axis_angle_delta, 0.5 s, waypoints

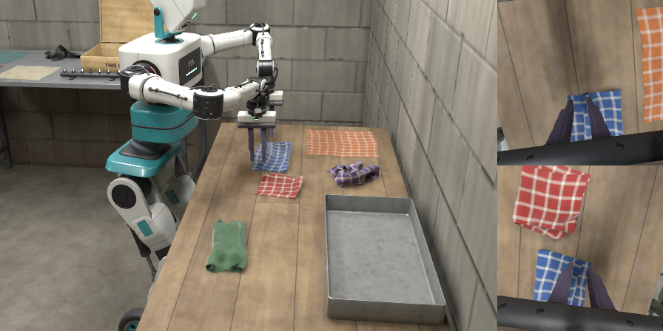R 410 -59 47, 3 1 -100, -98 -18 -3, 28. L 379 180 47, 2 0 -100, 98 18 2, 26. Base. Camera 914 -1910 876, -25 88 -41, 96 28 0

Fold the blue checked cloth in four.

right position: 0.4 0.1 -3.0; rotation: -0.17 0.99 0.02 1.6; gripper: 2.6
left position: 0.5 0.1 -3.0; rotation: -0.11 0.99 0.00 1.6
base: 0.0 0.0 0.0
